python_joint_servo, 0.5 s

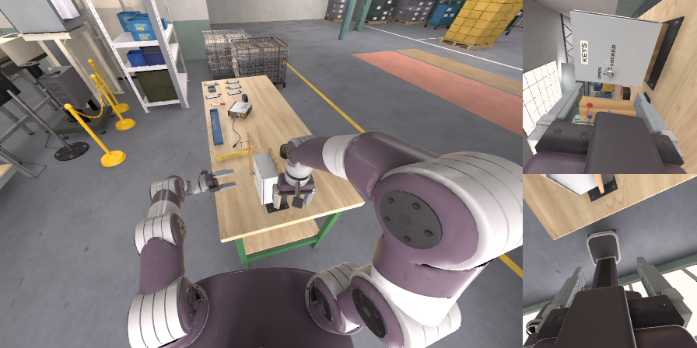R joints -13 -9 18 117 0 54 13, 327 -125 333, 0 0 -100, 0 -100 0, 94. L joints 15 80 11 54 -92 -91 -60, 588 99 161, 21 -98 0, 7 2 -100, 94. Torso joints 805. Camera 21 -5 828, 66 -5 -75, -7 -100 0
right.servo_j([-0.233, -0.160, 0.306, 2.046, 0.000, 0.950, 0.233])
right.gripper.move(0.094)
left.servo_j([0.260, 1.398, 0.199, 0.942, -1.611, -1.596, -1.041])
left.gripper.move(0.094)
torso.move(0.805)

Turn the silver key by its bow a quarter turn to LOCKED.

finish()
